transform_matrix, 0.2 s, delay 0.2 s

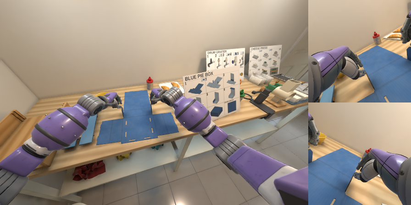R 630 -128 87, 30 19 -93, 95 1 31, 11, tips 21 36 123, 21 62 126, 4 62 125, -12 63 122. L 645 76 87, 27 -24 -93, -94 14 -30, 12, tips 21 -35 124, 21 -62 125, 4 -62 125, -12 -63 122. Base. Camera 146 -20 507, 73 -18 -66, -24 -97 0
right matrix: -0.070 0.951 0.302 0.630 0.981 0.011 0.194 -0.128 0.181 0.309 -0.933 0.087; gripper: 0.011; thumb: 0.021 0.036 0.123; index: 0.021 0.062 0.126; middle: 0.004 0.062 0.125; ring: -0.012 0.063 0.122
left matrix: -0.205 -0.942 0.266 0.645 -0.961 0.143 -0.237 0.076 0.185 -0.305 -0.934 0.087; gripper: 0.012; thumb: 0.021 -0.035 0.124; index: 0.021 -0.062 0.125; middle: 0.004 -0.062 0.125; ring: -0.012 -0.063 0.122
base: 0.000 0.000 0.000

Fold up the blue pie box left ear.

right matrix: -0.171 0.952 0.255 0.636 0.940 0.080 0.333 -0.079 0.296 0.297 -0.908 0.053; gripper: 0.017; thumb: 0.020 0.029 0.125
left matrix: -0.299 -0.933 0.198 0.645 -0.904 0.211 -0.372 0.026 0.305 -0.290 -0.907 0.054; gripper: 0.017; thumb: 0.020 -0.030 0.125; index: 0.021 -0.063 0.126; ring: -0.012 -0.062 0.122
